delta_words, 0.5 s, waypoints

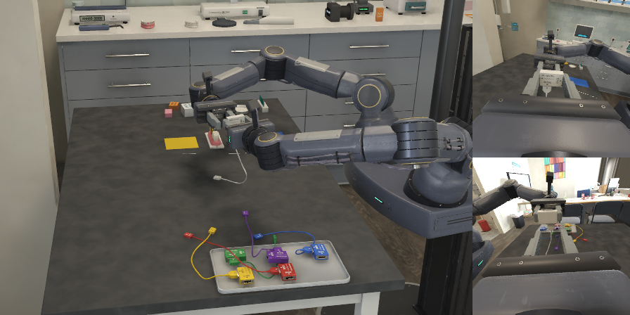R -21 616 1606, 34 2 -94, -94 0 -34, 39. L 5 592 1551, -35 4 94, 94 -6 35, 45. Camera 1616, 0 41 91, 100 -1 0

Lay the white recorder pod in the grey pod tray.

R left 3 up 1 away 83 tipaway 0 open 21 L right 42 down 25 near 99 tipnear 12 ccw 5 tipright 33 close 10
